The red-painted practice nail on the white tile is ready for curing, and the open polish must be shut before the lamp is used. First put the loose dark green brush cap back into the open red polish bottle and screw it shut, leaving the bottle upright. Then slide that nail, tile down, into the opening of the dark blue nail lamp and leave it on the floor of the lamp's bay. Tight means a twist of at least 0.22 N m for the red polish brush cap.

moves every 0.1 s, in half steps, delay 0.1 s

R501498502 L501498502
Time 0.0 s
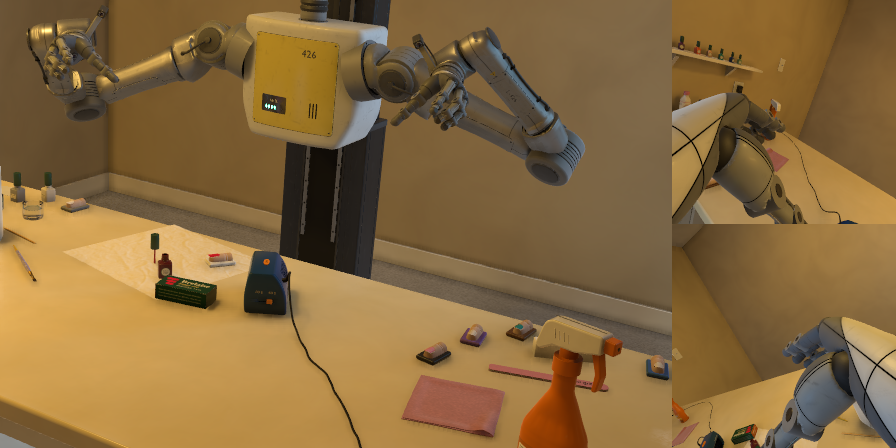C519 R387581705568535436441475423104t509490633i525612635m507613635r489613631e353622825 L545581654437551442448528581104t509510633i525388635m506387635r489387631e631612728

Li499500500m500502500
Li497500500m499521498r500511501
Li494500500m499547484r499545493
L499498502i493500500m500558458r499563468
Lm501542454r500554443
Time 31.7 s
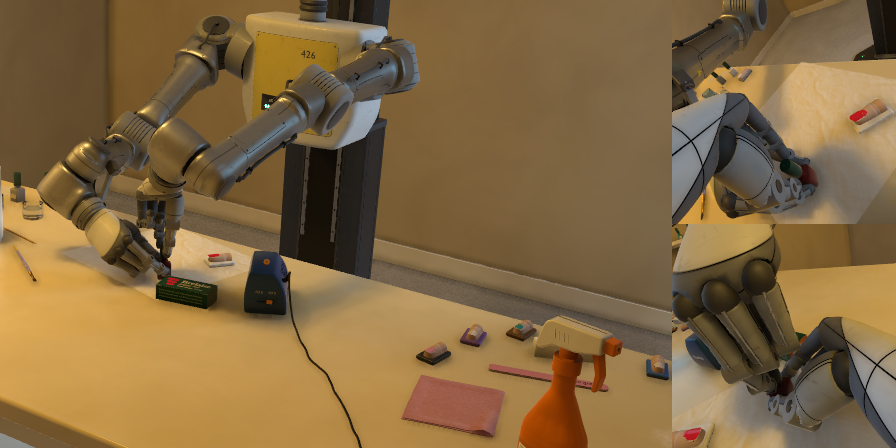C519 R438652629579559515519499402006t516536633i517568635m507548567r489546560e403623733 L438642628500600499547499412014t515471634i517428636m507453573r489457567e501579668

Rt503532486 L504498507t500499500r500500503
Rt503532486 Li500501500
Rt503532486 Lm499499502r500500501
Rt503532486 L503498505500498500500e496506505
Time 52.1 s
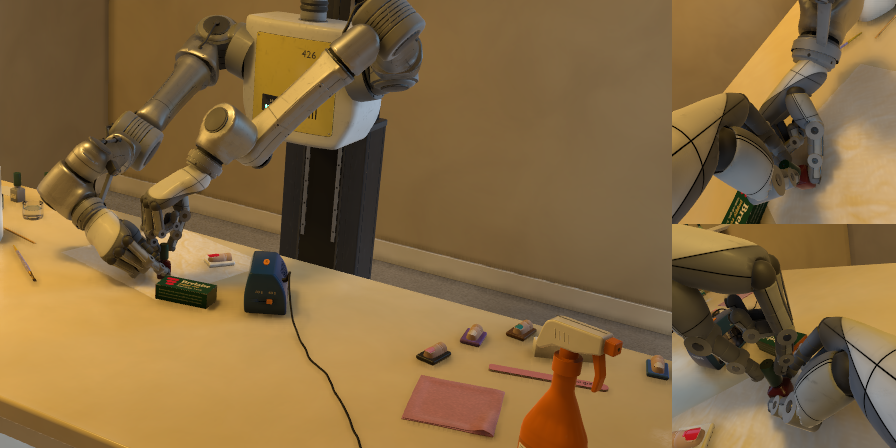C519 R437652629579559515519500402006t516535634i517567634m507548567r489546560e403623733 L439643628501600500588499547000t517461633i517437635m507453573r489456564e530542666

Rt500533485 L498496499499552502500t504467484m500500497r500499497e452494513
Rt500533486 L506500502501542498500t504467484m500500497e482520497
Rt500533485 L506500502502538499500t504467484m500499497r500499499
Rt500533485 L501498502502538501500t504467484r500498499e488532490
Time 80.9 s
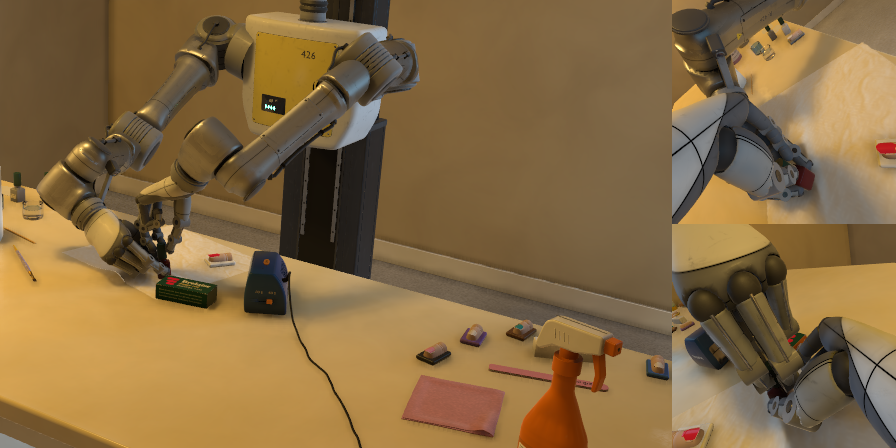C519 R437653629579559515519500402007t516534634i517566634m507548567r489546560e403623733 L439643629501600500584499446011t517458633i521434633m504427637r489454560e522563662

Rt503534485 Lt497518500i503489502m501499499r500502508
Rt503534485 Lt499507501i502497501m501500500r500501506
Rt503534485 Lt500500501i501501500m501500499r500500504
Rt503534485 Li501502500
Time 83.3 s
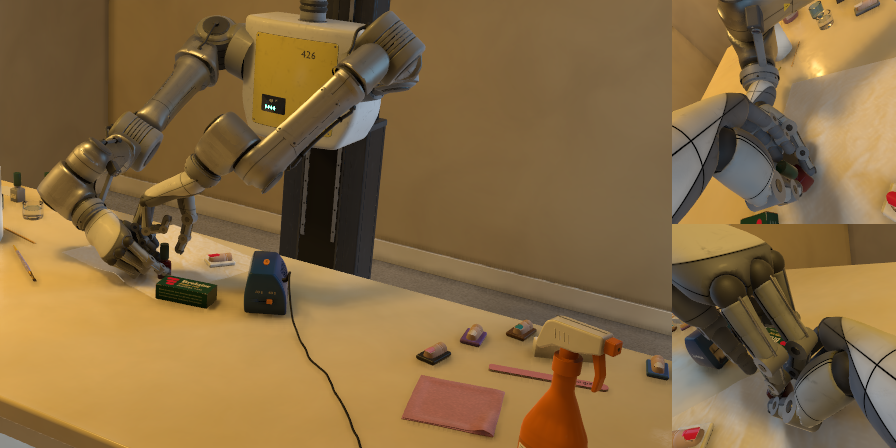C519 R438653629579559515519500402007t516534634i517566634m507548567r489546560e403623733 L439643630500600501600500491030t515473635i526426635m506426635r489457571e531553662

Rt504535485 Lt502485500m500507501
Rt504535485 Lt505471492m499514494
Rt504535485 Lt507466486m499514494
Rt504535485i505469485 Lt507467483m499514493
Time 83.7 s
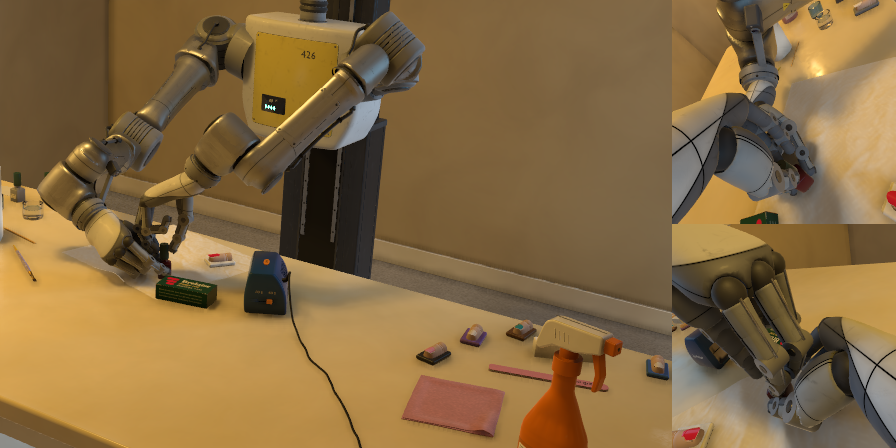C519 R438653629579559515519500402007t516534634i517566634m507548567r489546560e403623733 L439643630500600501600500491012t517458633i526426635m506433634r489457571e531553662

Rt504535485 Lt507468481m500514493
Rt504535485 Lt507469480m500514493
Rt504535485
Rt504535485 Lt506473482m500517492
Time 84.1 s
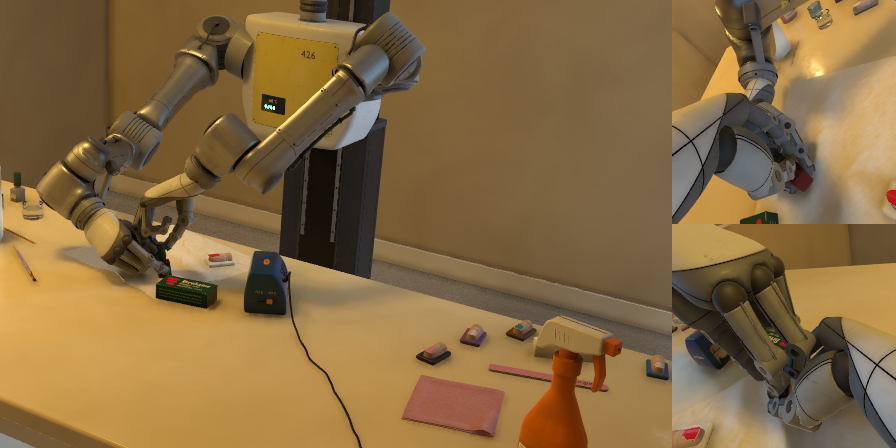C519 R437652629579559515519500402007t516534634i519566634m507548567r489546560e403623733 L439643629500600500600500490005t519449629i526426635m505428634r489457571e531553662

Rt504535484 Lt505477484m501519492
Rt504535484 Lt505478485
Rt504535485
Rt505535485
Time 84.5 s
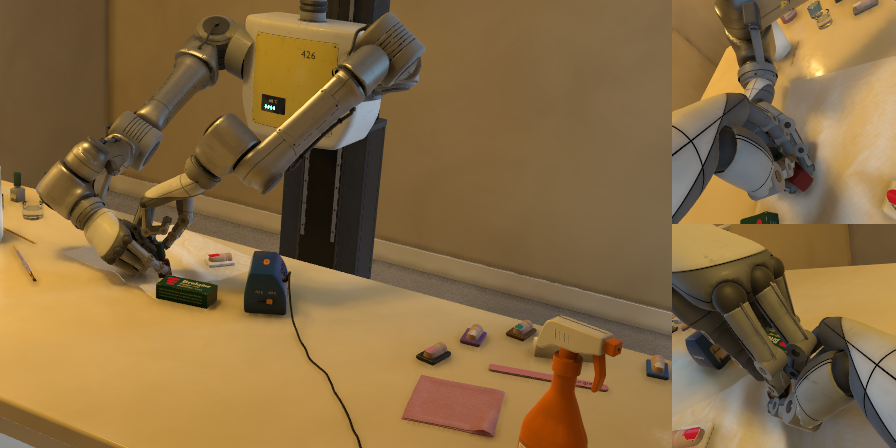C519 R437652629579559515519500402007t516534634i519566634m507548567r489546560e403623733 L439643629500600500600500490004t519448628i526426635m505428634r489457571e531553662

Rt505535485
Rt505535485
R503506503t505535485 L505496504
R503508503t505535485 L510496503
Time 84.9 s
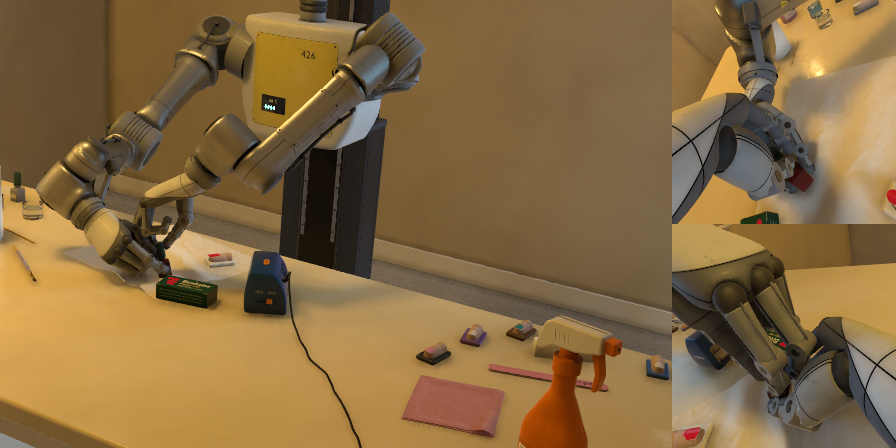C519 R437652629579559515519500402007t516534634i519566634m507548567r489546560e403623733 L439643629500600500600500490004t519448628i526426635m505428634r489457571e531553662

Rt505535485 L512496503
Rt505535485 L510496503500504500500
Rt505535485i504470486 L506496502500510500500
R499506504t505535485 L504496501501520498500
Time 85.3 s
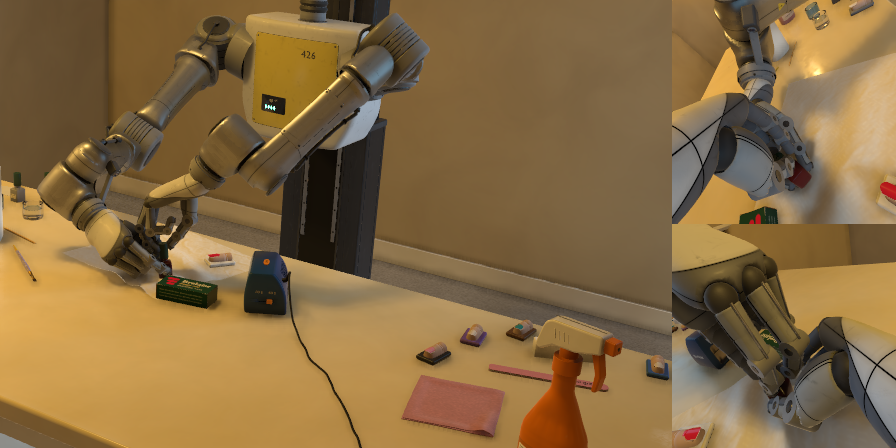C519 R438653629579559515519500402007t516534634i519566635m507548567r489546560e404623733 L441643629500600500599500488005t519447628i526426635m505427634r489457571e533553662

Rt505535485 L502496501501530498500
Rt505535485 L500496500501536498500
Rt506535484 L500496500501538498500
Rt506535484 L500496500501540498500
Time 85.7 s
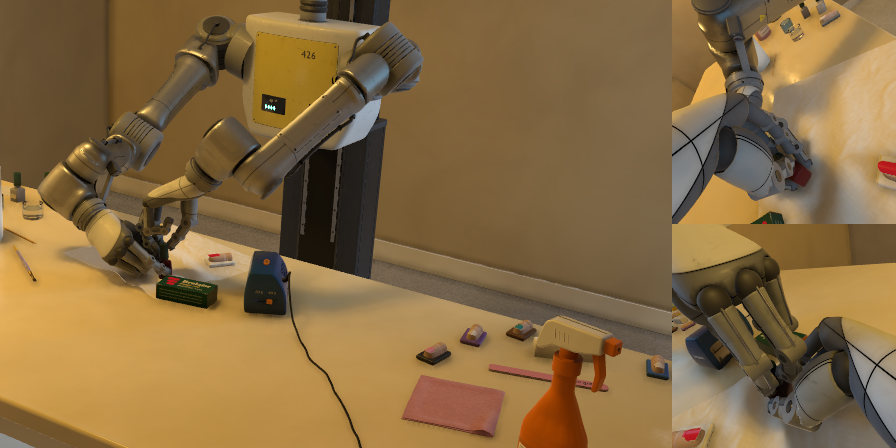C519 R438653629579559515519499402007t516534634i517566634m507548567r489546560e404623733 L441643629500600500595500468004t520447627i526426635m505427634r489457571e530557661

Rt506535484 L500496500501540498500
Rt506535484 L502496501501536498500t504480486
Rt506535484 L501496502501528498500t504481487
Rt506535484 L501496502501520498500
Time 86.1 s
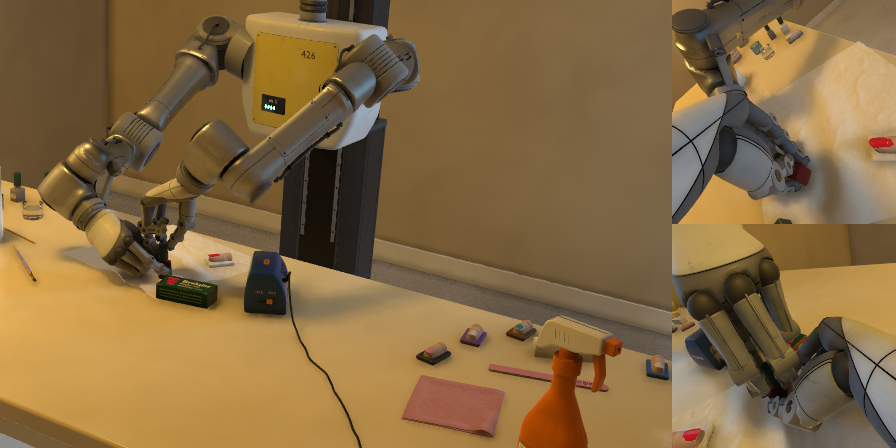C519 R438653629580559515519499402007t516534634i517566634m507548567r489546560e404623733 L441643628500600500583500444002t520445627i526426635m504428634r489457571e524563661

Rt506535484
Rt506535484
Rt506535484
Rt506535484
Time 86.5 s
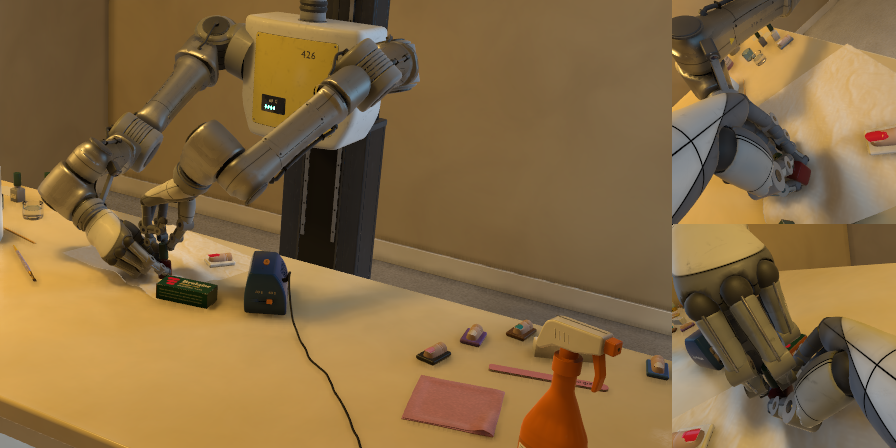C519 R438653629580559515519499402007t516534634i517566634m507548567r489546560e404624733 L441643628500600500580500440002t520445626i526426635m503428634r489457571e522565662

Rt506535484 Lt502489493m502511496
Rt506535484 Lt500499500m500501500
Rt506535484 Lt500501500i500499500m500499500
Rt505535484
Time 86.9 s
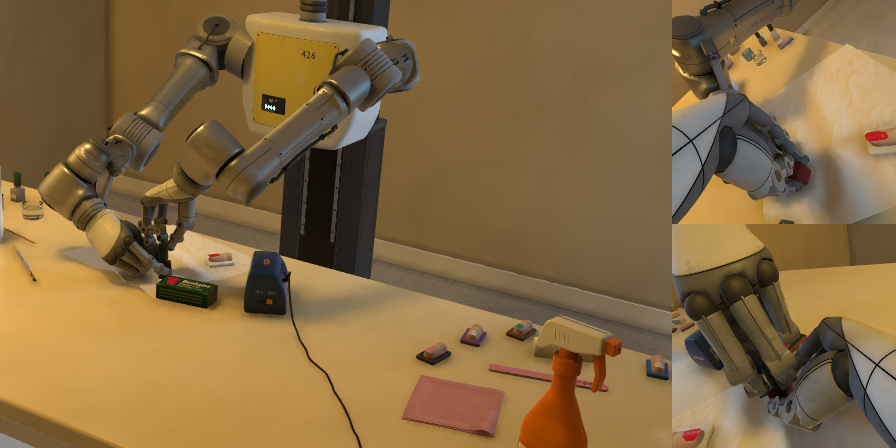C519 R438653629580559515519499402007t516534634i517566634m507548567r489546560e403624733 L441643628500600500580500440004t520447627i526426635m503427634r489457571e522565662

Rt505535484 Lt500500499i500498500m501499500
Rt505535485 Lt500500499i500498500
Rt505535485 Lt499504500i500495500m500496500
Rt505535485 Lt496521504i500492500m501490500
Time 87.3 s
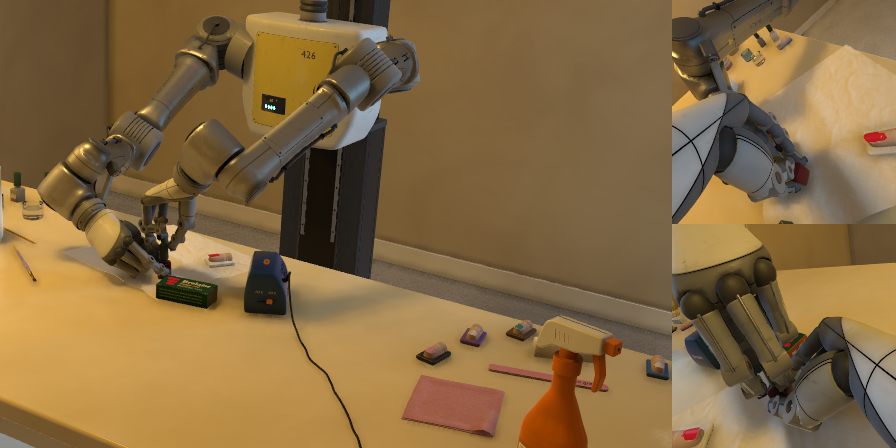C519 R438653629579559515519500402007t516535634i517567635m507548567r489546560e404623733 L441643628501600500580500439008t519449627i526424635m503425635r489457571e521565662

Rt505535485 Lt494531506i500493500m502490500
Rt505535484 L499498502t495529505i500496500m503495500
Rt505535484 Lt498513503i499500500m502500501
Rt505535484 Lt500502501i500502500m501502501
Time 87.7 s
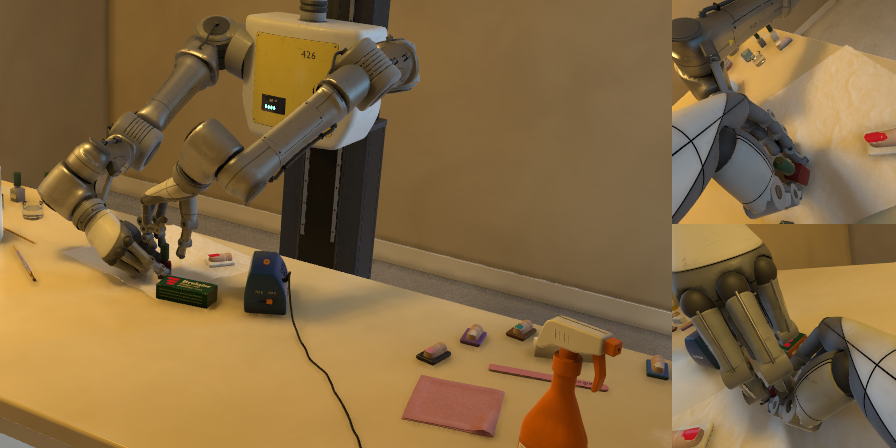C519 R438653629579559515519500402007t516535634i517567635m507548567r489546560e404623733 L441643628501600500579500439047t514479633i526417635m506416635r489457571e521565662

Rt505535484 L499500502i500503500m501503500
Rt505535484 L497500503i500503500m501503500
Rt505535484 L494498505i500502500
Rt505535484 L492498506m500502500
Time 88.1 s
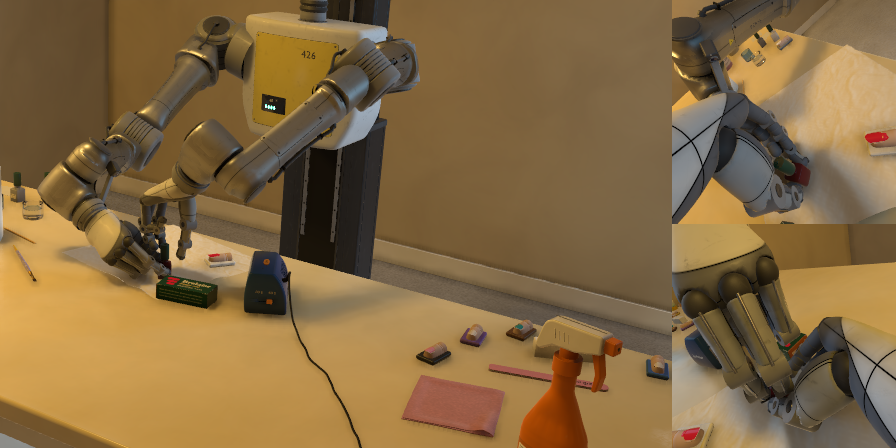C519 R438653629579559515519500402007t516535634i517567635m507548567r489546560e404623733 L441643628501600500579499439043t514478634i525420635m507419635r489457571e521565662

Rt505535484 L492496506
Rt505535484 L493496504
Rt505535484 L495488503
Rt505535484 L497474503
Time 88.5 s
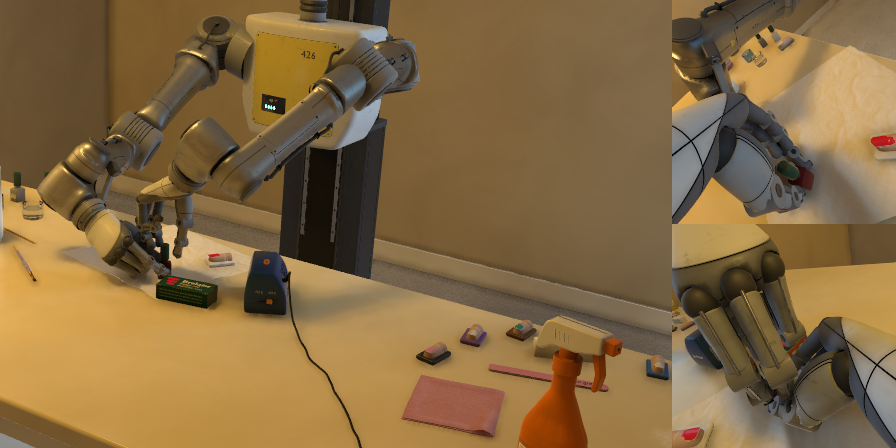C519 R438653629579559515519500402007t516535634i517567635m507548567r489546560e404623733 L439642629501600500579499439042t514478634i526420635m507421635r489457571e520565662

Rt505535484 L499460504500490500500m500499500
Rt505535484 L499458504499472502500
Rt504535484 L499464502498454501500
Rt504535484 L499468502498444499500
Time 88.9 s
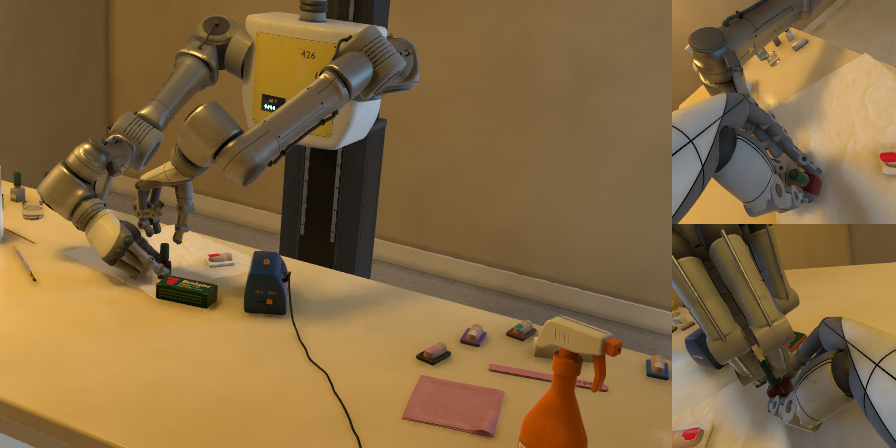C519 R438653629579559515519500402007t516535634i517567635m507548567r489546560e404623733 L439635629500600500587500450042t514478634i526420635m507420635r489457571e523560662

Rt504535484 L499472502500438500500
Rt504535484 L499474502499438502500
Rt504535484 L499476502499438502500
Rt504535484 L499476504499442502500
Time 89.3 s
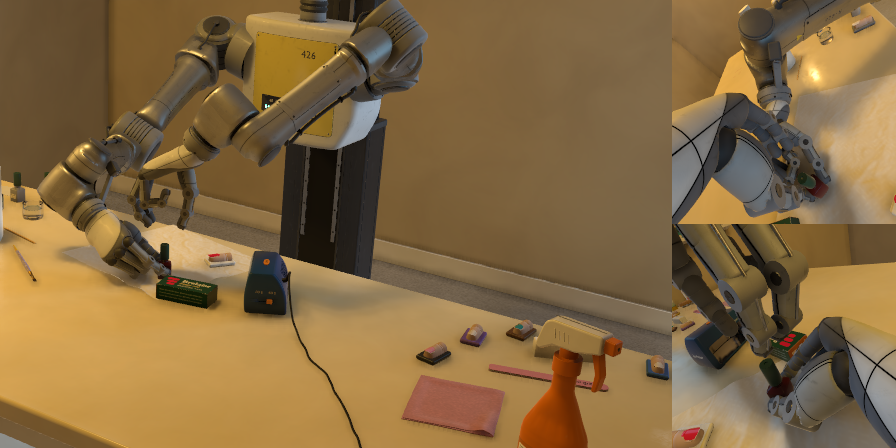C519 R438653629579559515519500402007t516535634i517567635m507548567r489546560e404623733 L439630629500600500600500492042t514478634i526420635m507420635r489457571e531547664

Rt504535484 L499478504499448502500
Rt504535484 L498482501498460499500
Rt504535484 L498488501498472499500
Rt504535484
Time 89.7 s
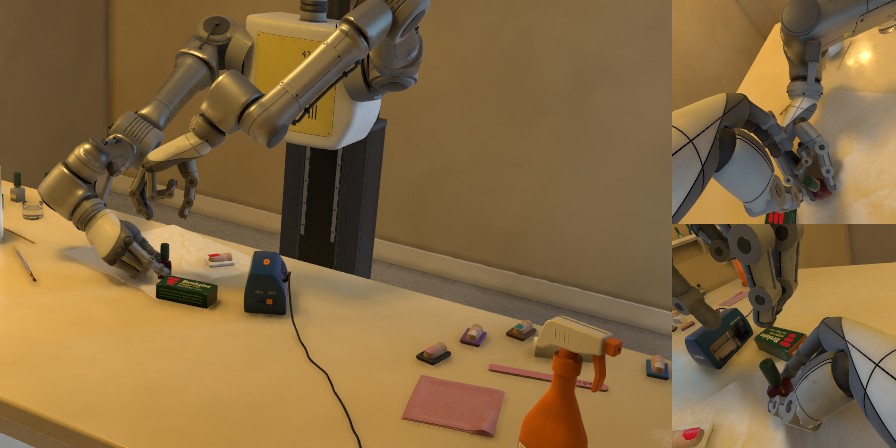C519 R438653629579559515519500402007t516535634i517567635m507548567r489546560e404623733 L438626629500600499597500526042t514478634i526420635m507420635r489457571e531535668

Rt504535484
Rt504535484
Rt504535484
Rt504535484 L499498502i500499500m500501500
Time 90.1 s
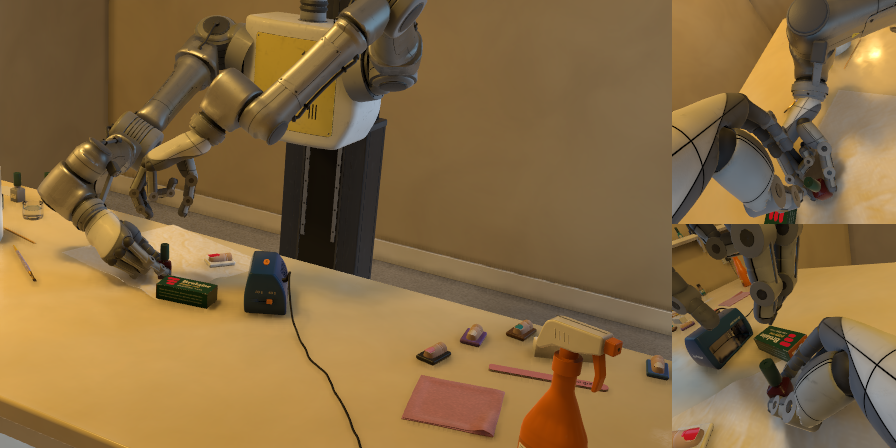C519 R438653629579559515519500402007t516535634i517567635m507548567r489546560e404623733 L438626629500600499596501529042t514478634i526420635m507420635r489457571e530533670

Rt504535484 Lt499506501i499491502m499510495
Rt504535484 Lt497517502i495480502m498527478
Rt504535484 Lt496524501i494477501m499529461
Rt504535484 Lt496524498i494480498m502520456
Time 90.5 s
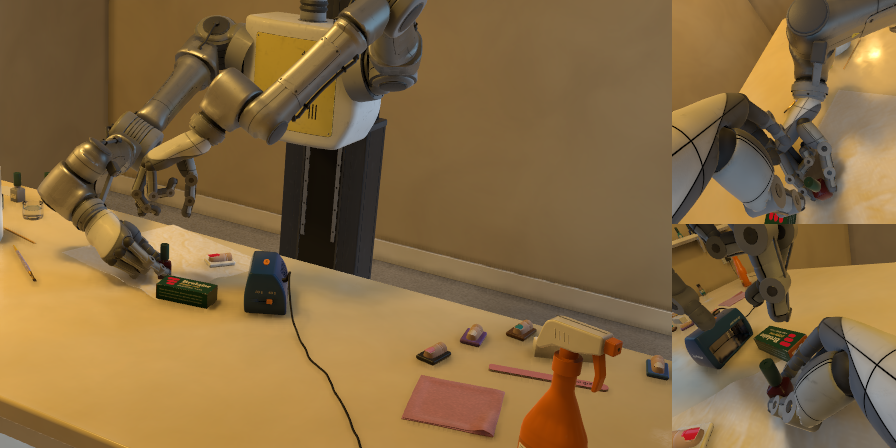C519 R438653629579559515519500402007t516535634i517567635m507548567r489546560e404623733 L438626629500600499596501529050t512489636i523406638m504440621r489457571e530533670

Rt504535484 Lt498516497i495487497m502507472
Rt504535484 Lm501502484
Rt504535484
Rt504535484 Lm500500496
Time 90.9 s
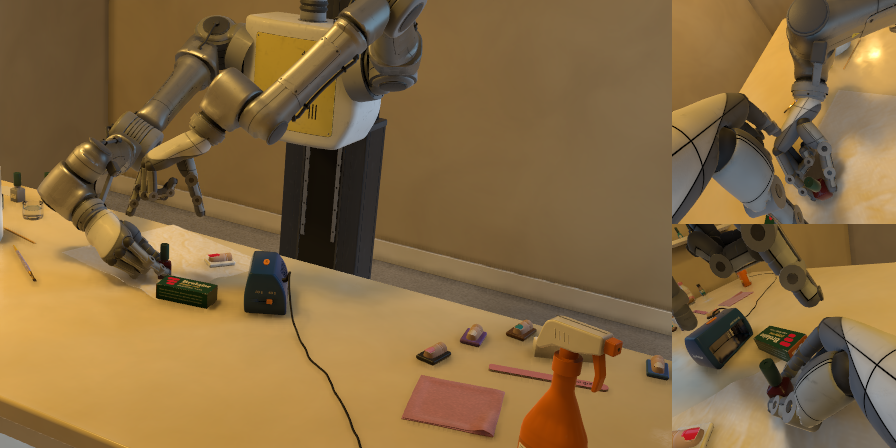C519 R438653629579559515519500402007t516535634i517567635m507548567r489546560e404623733 L438626629500600499596501529072t509509633i517389635m507453583r489457571e530533670

Rt504535484 Lt501495501i500504501
Rt504535484 L499500502t501492501i499507501
Rt504535484 L499502502t502489501i500510501
Rt504535484 L499504502t502490500i500510500
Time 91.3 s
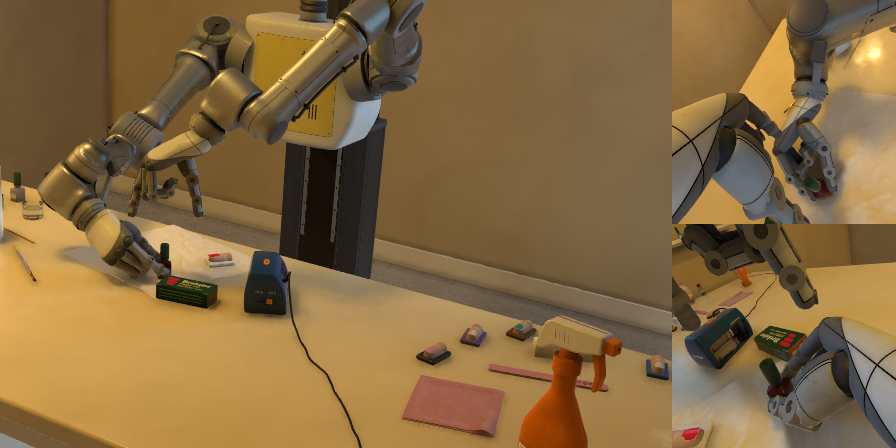C519 R438653629579559515519500402007t516535634i517567635m507548567r489546560e404623733 L438626629500600499596501529064t510503634i516394636m507453580r489457571e530533670

Rt504535484 L499504502t501491500i500510500
Rt503535484 L499506502t502491500i500510500
Rt503535484 L499508502t502491500i500510500
Rt503535484 L499508502500502500500t502491500i500510500
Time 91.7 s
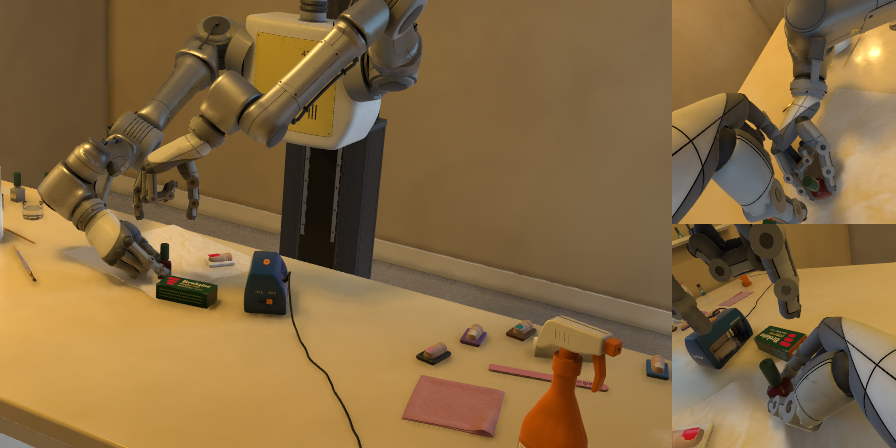C519 R438653629579559515519500402007t516535634i517567635m507548567r489546560e404623733 L438627629500600499596501529045t512492634i516407636m507453580r489457571e530533669

Rt503535484 L499510502t502491500i500510500
Rt503535484 L502512501t502491500i500511500
Rt503535484 L502512501501502498500t501492500i500511500
Rt503535484 L500512500t501493500i500506500
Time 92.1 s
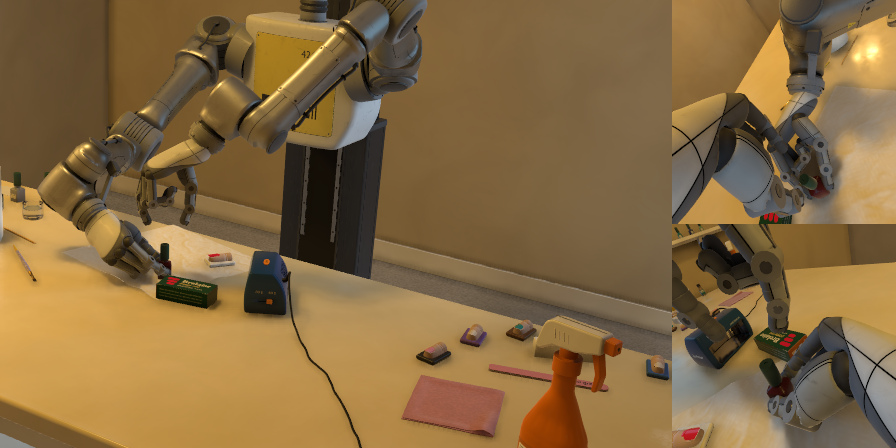C519 R438653629579559515519500402007t516535634i517567635m507548567r489546560e404623733 L439630629500600499596500528028t513481634i516421636m507453580r489457571e530535668

Rt503535484 L499514502t501492500i500506500
Rt503535484 L499516502500502500500t500499499i500506499
Rt503535484 L499514502t501488497i502517496m500500497r500500498
Rt503535484 L499514502502502501500t500499500i500501500m499500500r500500501
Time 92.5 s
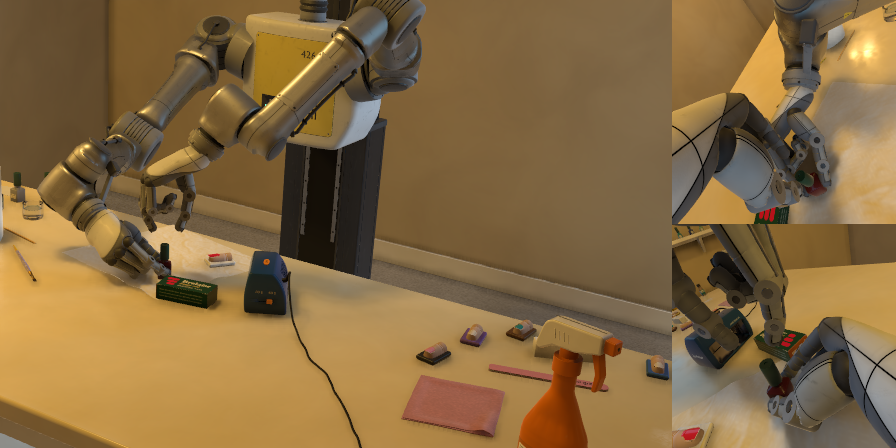C519 R438653629579559515519500402007t516535634i517567635m507548567r489546560e404623733 L439633628501600500596500526017t515474634i517429635m507453580r489457571e530538667

Rt503535484 L499514502t500498501m500500501r500500501
Rt503535484 L500516500500502500500t500497500i499500500m500500501r500500501
Rt503535484 L500514500t500500501i499497500
Rt503535484 L501514502
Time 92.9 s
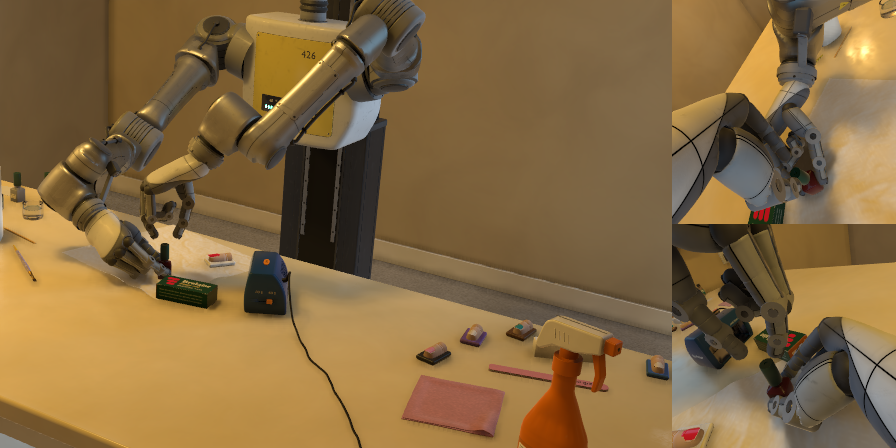C519 R438653629579559515519500402007t516535634i517567635m507548567r489546560e404623733 L439636628500600500597500525010t515469634i517433635m507453580r489457572e530541666

Rt503535484 L501514502
Rt503535484 L499512502
Rt503535484 L500512500
Rt503535484 L500512500
